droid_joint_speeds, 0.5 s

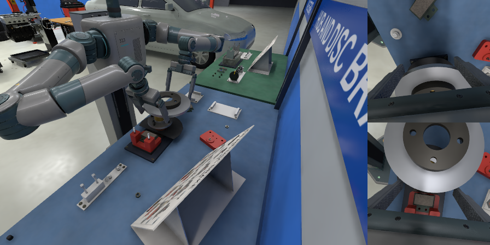R joints 71 65 -66 135 -83 81 -23, 428 -231 153, -1 36 -93, 100 1 -1, 128. L joints 81 28 -79 131 -96 80 12, 427 -9 152, -1 -34 -94, 100 0 -1, 128. Torso joints 680. Base. Camera 838 -722 607, -36 70 -62, 88 48 2

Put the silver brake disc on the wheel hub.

[-0.06, 0.20, 0.04, -0.06, 0.10, -0.01, -0.26, 0.00, 0.01, -0.21, -0.02, -0.11, -0.06, 0.02, 0.10, 0.00, 0.000, 0.000, 0.000, 0.000]
